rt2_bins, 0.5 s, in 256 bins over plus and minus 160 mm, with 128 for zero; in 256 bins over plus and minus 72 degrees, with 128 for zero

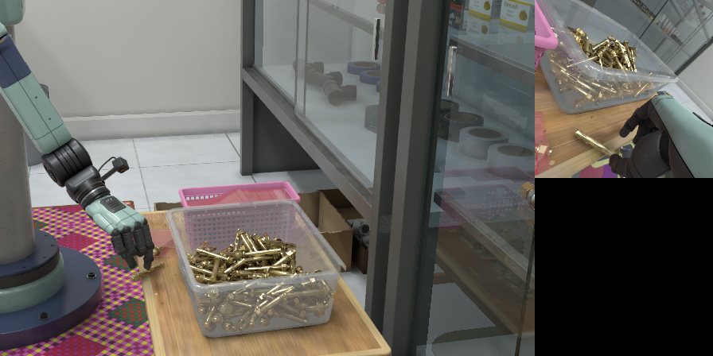R 308 -491 33, 20 -17 -97, 60 -76 26, 14, tips 15 26 124, 15 67 125, 6 43 74, -10 40 66, -22 40 59. Camera 228 -1834 706, 22 91 -35, 97 -23 2

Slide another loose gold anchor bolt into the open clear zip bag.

0 127 128 112 128 128 128 218 128 128 128 128 128 128 128 128 128 128 128 128 128 128 128
